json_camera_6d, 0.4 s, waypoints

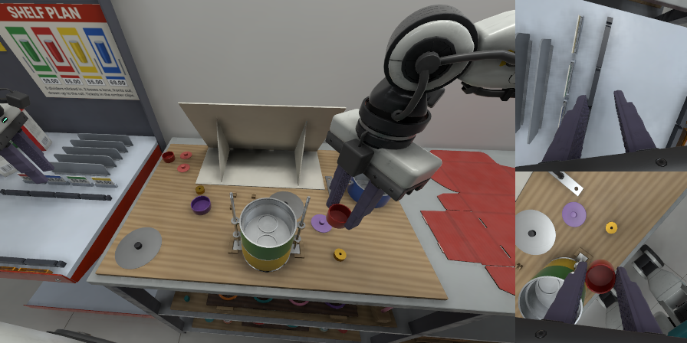R 153 71 376, 0 70 71, 44 64 -63, 38. L -560 3 549, 0 71 71, 31 67 -67, 36. Base. Head 13 45. Camera 530, 0 -71 -71
{"right": {"position": [0.153, 0.071, 0.376], "rotation": [0.900, -0.309, 0.309, 0.437, 0.639, -0.633], "gripper": 0.038}, "left": {"position": [-0.560, 0.003, 0.549], "rotation": [0.951, -0.219, 0.217, 0.308, 0.674, -0.672], "gripper": 0.036}, "base": [0.000, 0.000, 0.000], "head": [0.220, 0.785]}

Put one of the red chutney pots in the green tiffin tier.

{"right": {"position": [0.098, 0.029, 0.338], "rotation": [0.685, -0.515, 0.514, 0.728, 0.484, -0.485], "gripper": 0.032}, "left": {"position": [-0.560, 0.002, 0.549], "rotation": [0.951, -0.220, 0.218, 0.310, 0.673, -0.671], "gripper": 0.036}, "base": [0.000, 0.000, 0.000], "head": [0.219, 0.785]}
